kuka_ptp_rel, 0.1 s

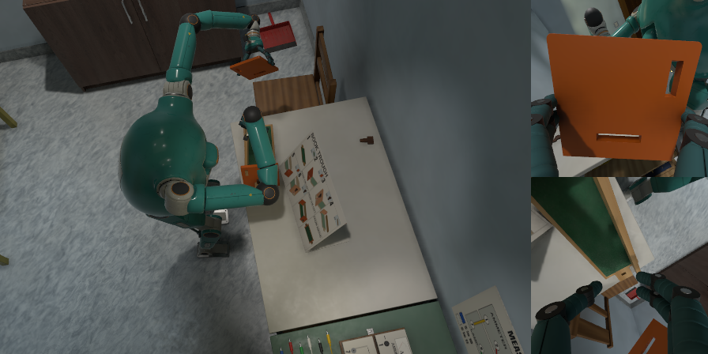R joints 94 20 -49 109 79 -96 -53, 348 134 193, -3 35 -93, -90 40 18, 46, tips 0 -33 145, 12 31 146, -12 31 147. L joints 27 103 -33 78 2 98 125, 373 415 236, -2 -98 -21, -87 13 -48, 126, tips 0 88 137, 12 -85 140, -12 -86 140. Torso joints 431. Base. Camera 417 -884 1827, -2 43 -90, 100 -7 -6

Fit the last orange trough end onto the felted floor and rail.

R: PTP_REL {A1 1.86, A2 -2.76, A3 -2.30, A4 -2.13, A5 -0.88, A6 0.10, A7 -4.00}
R: GRIP(46.0)
L: PTP_REL {A1 -0.26, A2 -1.94, A3 -1.70, A4 -0.22, A5 -0.53, A6 -1.52, A7 4.31}
